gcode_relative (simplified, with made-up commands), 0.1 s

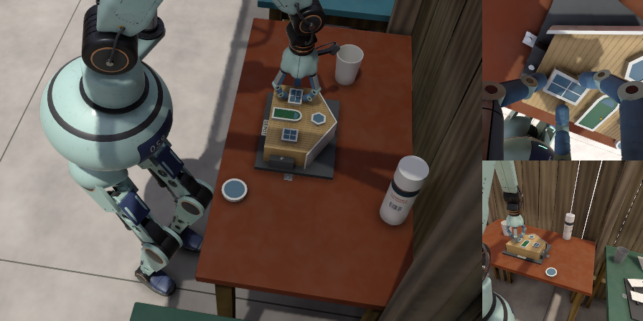R 323 240 898, 0 0 -100, 34 -94 0, 43, tips 0 -29 146, 26 14 146, -26 15 146. Base. Camera 671 -666 1968, -28 50 -82, 87 49 0

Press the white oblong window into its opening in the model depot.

G91 G1 X0.3 Y-1.1 Z2.6 A0.0 B0.0 C0.0 S22.6
M100 (index) -0.2 -1.0 0.2
